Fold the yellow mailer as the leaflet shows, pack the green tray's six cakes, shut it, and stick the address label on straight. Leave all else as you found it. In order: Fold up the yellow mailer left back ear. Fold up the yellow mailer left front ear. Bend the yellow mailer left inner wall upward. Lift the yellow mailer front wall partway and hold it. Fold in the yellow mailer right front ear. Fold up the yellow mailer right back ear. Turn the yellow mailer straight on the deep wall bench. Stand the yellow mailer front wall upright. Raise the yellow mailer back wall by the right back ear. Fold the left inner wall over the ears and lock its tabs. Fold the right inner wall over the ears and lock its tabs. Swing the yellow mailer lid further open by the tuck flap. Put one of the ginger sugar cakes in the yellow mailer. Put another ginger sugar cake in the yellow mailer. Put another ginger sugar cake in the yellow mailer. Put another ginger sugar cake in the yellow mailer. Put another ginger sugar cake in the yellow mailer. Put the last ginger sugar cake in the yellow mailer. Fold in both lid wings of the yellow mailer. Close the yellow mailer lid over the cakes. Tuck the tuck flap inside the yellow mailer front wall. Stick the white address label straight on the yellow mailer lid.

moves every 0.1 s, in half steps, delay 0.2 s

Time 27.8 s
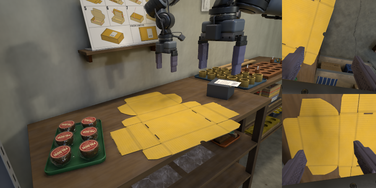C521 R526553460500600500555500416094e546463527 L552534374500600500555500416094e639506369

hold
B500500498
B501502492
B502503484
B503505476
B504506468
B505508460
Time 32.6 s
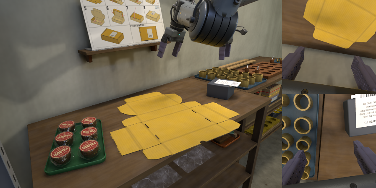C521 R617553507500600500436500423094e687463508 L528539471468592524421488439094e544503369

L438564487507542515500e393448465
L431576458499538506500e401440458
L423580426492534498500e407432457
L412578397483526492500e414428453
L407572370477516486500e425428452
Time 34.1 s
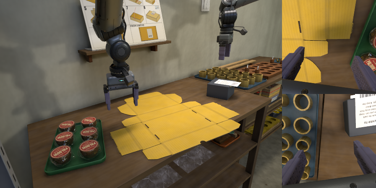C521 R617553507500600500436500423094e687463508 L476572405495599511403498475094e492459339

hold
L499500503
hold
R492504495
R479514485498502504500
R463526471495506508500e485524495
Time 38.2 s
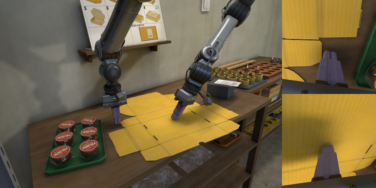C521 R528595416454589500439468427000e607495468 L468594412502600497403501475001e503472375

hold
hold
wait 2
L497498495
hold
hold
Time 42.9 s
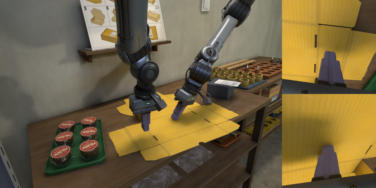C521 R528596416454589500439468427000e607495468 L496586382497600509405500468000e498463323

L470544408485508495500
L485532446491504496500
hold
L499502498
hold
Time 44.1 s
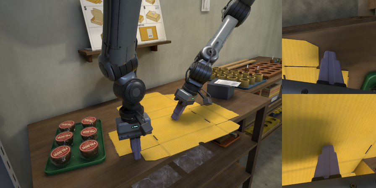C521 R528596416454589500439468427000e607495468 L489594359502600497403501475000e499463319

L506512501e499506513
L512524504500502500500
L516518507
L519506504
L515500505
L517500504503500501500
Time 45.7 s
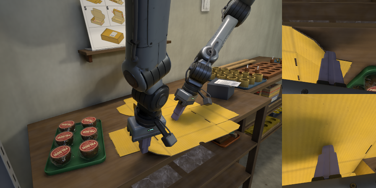C521 R528596416454589500439469427000e607495468 L495588362486595528408498460000e505457303

L573482530
L568490526e498512508
L565506525
L564524526
L556538522
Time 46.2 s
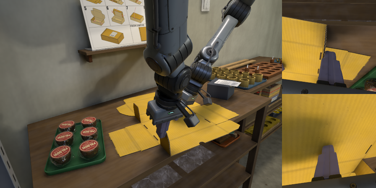C521 R528596416454589500439468427000e607495468 L509581368487595529408500460000e505455302

L543546516
L527544509
L515536502
L504520500
L500502496
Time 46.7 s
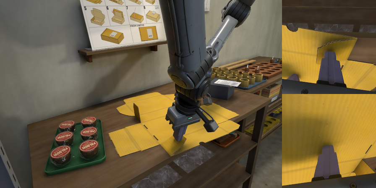C521 R528596416454589500439468427000e607496468 L523590374488595529408500461000e507467308

L487472491
L472450494497500499500
L454458529493500497500e476472510
L442478569490500495500e471500549
L430492577487502494500e471510563
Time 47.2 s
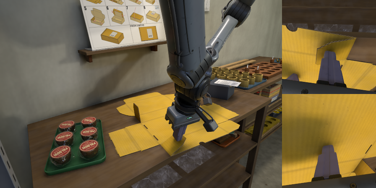C521 R528596416454589500439468427000e607496468 L522588374488595528408500461000e507464307

L419496555485504495500e472508565
L403502523483506496500
L392506497482508495500
L390508482484510493500
L391508484484510493500
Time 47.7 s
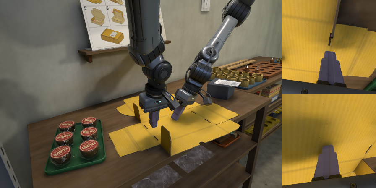C521 R528596416454589500439468427000e607495468 L504585389492598519407500463000e499465321

L392510483482510495500
L392512485483510496500
L405530484486508497500
L425544486489506497500e507528597
L457530492494504499500e504516571
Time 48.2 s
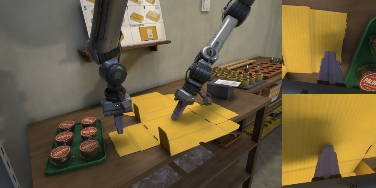C521 R528596416454589500439468427000e607495468 L475588385499600504404500471000e495465336

L482508497498502501500e503504527
Le501502502
L499502494498500501500
hold
hold
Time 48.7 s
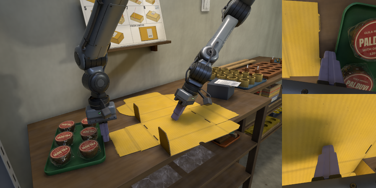C521 R528596416454589500439468427000e607495468 L461594383502600498403501475000e496469350

L504514495
L510526496
L514520500
L514506503
L511500503
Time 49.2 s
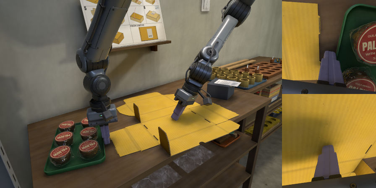C521 R528596416454589500439468427000e607495468 L462597383501600497403501475000e498471351

L507498500503498501500
L507496500515492505500
L507492500529488508500
L510486501537486503500
L513480501540488496500
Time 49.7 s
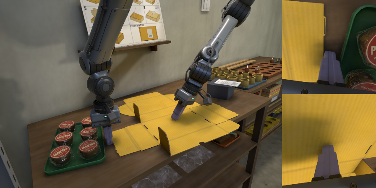C521 R528596416454589500439468427000e607495468 L464597383500600499403500474000e497470346

L518472505536492489500
L524466508527498483500
L532462513518504479500
L538462516512506478500
L547470518511508479500
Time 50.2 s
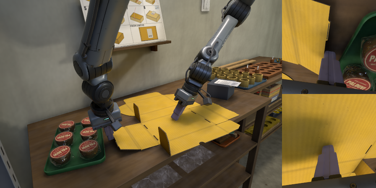C521 R528596416454589500439468427000e607495468 L466590384500595532407512464000e498466326

L549484519509508480500
L546510516507508481500
L538536516505506482500
L529550512505506485500
R501500497 L501500497500500500510
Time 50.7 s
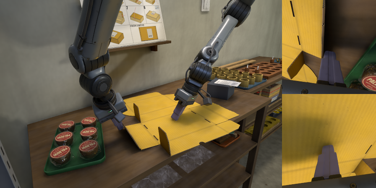C521 R528596416454589500439468427000e607495468 L476585388518590540409531472000e498465325

L502504499500500500505
hold
L503502501
hold
hold
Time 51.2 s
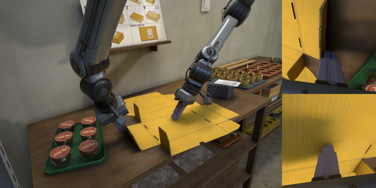C521 R528595416454589500439469427000e607495468 L476587388520589541410533472001e498466326

R500510500 L504494502502502496500
R500516500 L506488506503504493500
R500516500 L519488512504504491500
L532492518505504490500
L527496514
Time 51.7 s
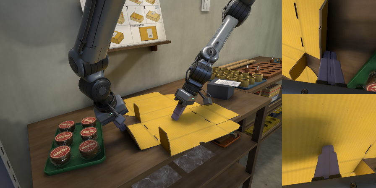C521 R528596416454589500439468427000e607495468 L477585389523588541410535473000e498466327

hold
hold
hold
L501520502
L501540502
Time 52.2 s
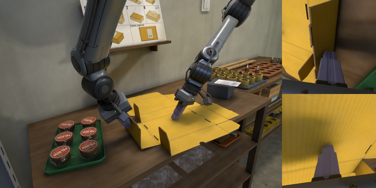C521 R528596416454589500439468427000e607495468 L481584391527586542412540475000e498466327

L501548502
L502544499499500503500
L504524500
L511502503
L517480504
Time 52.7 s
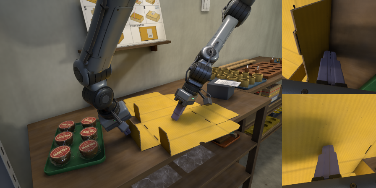C521 R528596416454589500439468427000e607495468 L480593391526587543411539476000e500472333

L523462507500500500500
L534456512498498504500
L543456516496498505500
L549464519498498504500
L548476517499498506500
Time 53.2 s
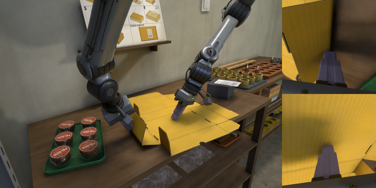C521 R528596416454589500439468427000e607495468 L483588392524587542411537475000e499467326

L535488511
L514500500
L480516468497500499500e497496502
L456526433496498500500e498494497
L469526401489498502500
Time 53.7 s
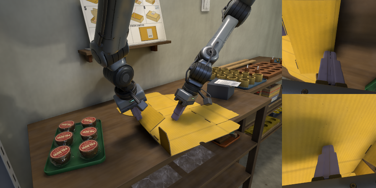C521 R528596416454589500439468427000e607495468 L491580396519589541409532472000e500464319

L497518393487498506500
L519508394486496508500
L536502395485496510500
L555498407481496512500
L568496420481496512500
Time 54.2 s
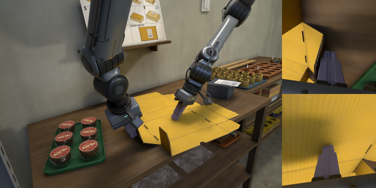C521 R528596416454589500440468427000e607495468 L486585376516592535409527469000e501459311

L580496431481496512500
L588498445480498513500
L589506484478498514500e504512502
L581512520480498513500
L549508526488498507500
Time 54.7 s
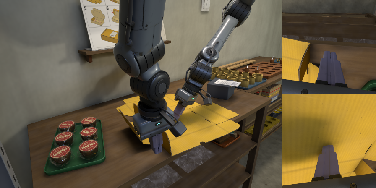C521 R528596416454589500440468427000e607495468 L507584352504599516408510462000e507452299

L516504507
hold
hold
hold
hold
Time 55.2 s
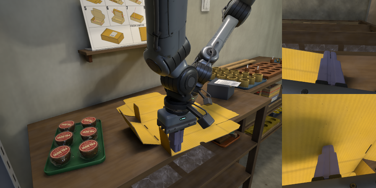C521 R528596416454589500439468427000e607495468 L518586355498600507408500460000e506458302

L496496512
L490490525
L487480532497500499500
L484472531494498499500
L481470541494498499500
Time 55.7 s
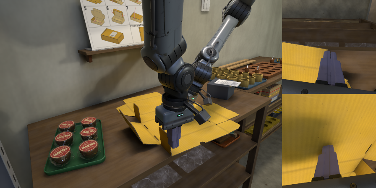C521 R528596416454589500439468427000e607495467 L517584359498600507408501460000e506458303

L476472553493500497500
L473482566493500497500
L471494570493500497500
L474510564493500497500
L477520554492500495500e486530568
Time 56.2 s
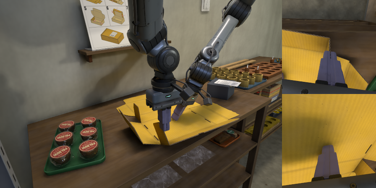C521 R528596416454589500439468427000e607495468 L512577371500600499409500459000e502460311

L485524540492500495500
L492522524
L507508489503500501500
L522494453509506504524
L537492434513530501500
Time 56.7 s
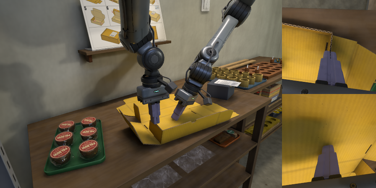C521 R528596416454589500439468427000e607495468 L506579383502600496409500459000e499466326

L548502437516556499500
L551508449519568500500
L548510463521570503500
L543512485521570508500
L539514499519570512500
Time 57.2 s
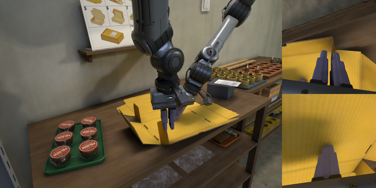C521 R528596416454589500439468427000e607495468 L517577370502599510400502499018e502458308

L539514506519570512500
L538512507519568512500e502502499
L536512508520568513500
L536512508522570512500
L541514505519570512500
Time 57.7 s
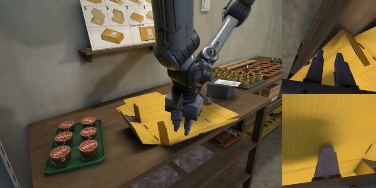C521 R528596416454589500439468427000e607495468 L527581371504596527421486560024e505457303

L535512504519564512500
L521506503513538509500
L506502499504514502500
L502500499500502500500
hold
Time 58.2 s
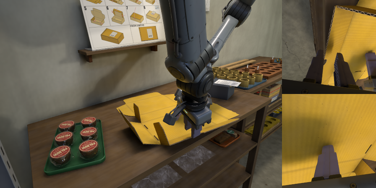C521 R528596416454589500439468427000e607495468 L535583373511592538461469587024e506459304

hold
L501528494512500504500
L504552491525500510500
L500542500526500512500
L490516518521500511500
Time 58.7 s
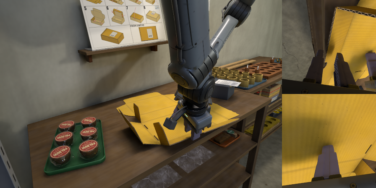C521 R528596416454589500439468427000e607495468 L536587372509590543462463585024e507461304

L487492525511500507500
L490476518
L490468518499500498500
L488468522
L486472527497500499500
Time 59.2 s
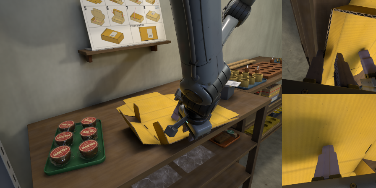C521 R528596416454589500439468427000e607495468 L534588377504584554465451580024e510465305

L486478530494500499500e484488512
L485482533e483492515
L485486533497500499500
L488490526
L489496521499500498500
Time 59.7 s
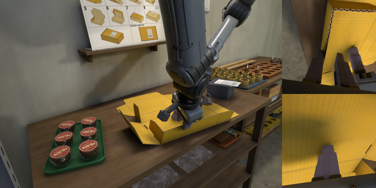C521 R528596416454589500439468427000e607495468 L530582384506586551464454581025e506462306

L493514511493500497500
L495534508487500494500
L498546508478500490500
L497550507471500488500
L501548497467500485500
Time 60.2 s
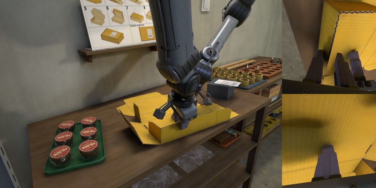C521 R528596416454589500439468427000e607495468 L529584387508589545463461584025e504464310

L504542488468500487475
L504526488472500489500
L501512497478500490500
L497510502486500492500
L497514502491500496500
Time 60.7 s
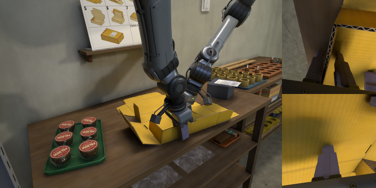C521 R528596416454589500439468427000e607495468 L530595385521596517460492591018e502470324

L501516497494500499500
hold
hold
R512468493498506497500
R529426489496514493500e526500538
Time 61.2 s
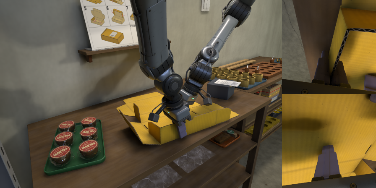C521 R528596416454589500439468427000e607495468 L530595386523596513459498591007e501471328

R563422491496516493500e545502550
R595444497496516493500e563506548
R616458496496516493500
R616460493496516493500
R614468483496516493500
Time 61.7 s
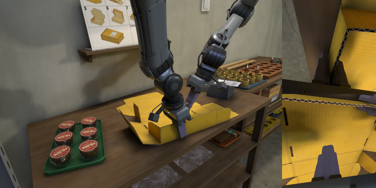C521 R544581414459591502429469436000e617496477 L530595385523596513459498591007e501472328

R610476469497516492500e537502514
R605488449497514492500
R591506438496514493500
R569548448496516493500
R542578476496516493500
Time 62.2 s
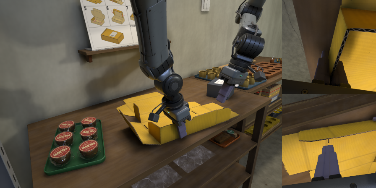C521 R571574407465594504420472447000e630498483 L530595386523596513459498591007e501471328

R515556521497510495500e513504499
R495520564
R464502582
R442500569
R421500543e496504493
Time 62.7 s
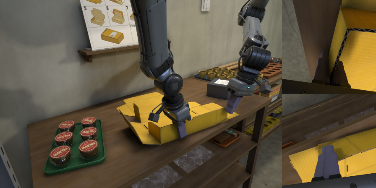C521 R579586409470595505414475457000e632499480 L530595385523596513459498591007e501472328

R411500516e472510470
R416498487e461512456
R433500469
R451500455
R466498450
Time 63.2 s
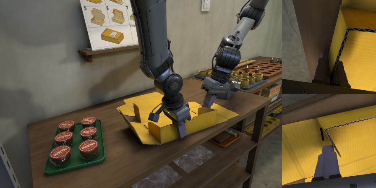C521 R558586413470595504414475457000e630500477 L530595386523596513459498591007e501472328

R480498453
R490500466
R498500482
R499500503
R488498545499496494500e510498515
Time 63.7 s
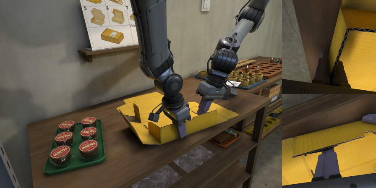C521 R551586402470595504414475456000e622502465 L530595386523597513459498591007e501472328

R484496591498494485500e522500524
R503498611496492482500e538502530
R534502606496492482500e550502530
R556506601498492482500e555500532
R566508598498492482500e554498530
